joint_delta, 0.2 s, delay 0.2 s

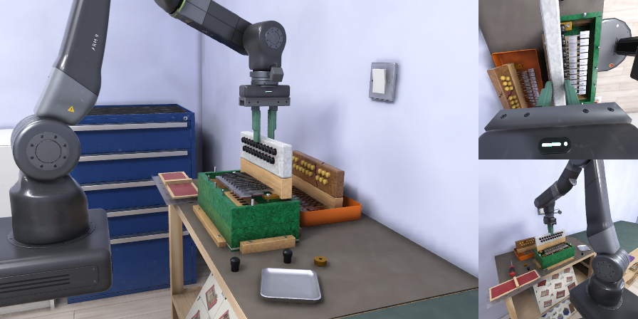R joints -11 28 85 -3 67 102, 533 16 211, 0 -4 -100, -100 0 0, 25. Torso joints 487. Base. Camera 161 -893 387, 32 92 -23, 95 -32 1

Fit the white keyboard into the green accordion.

R506502501517494487476
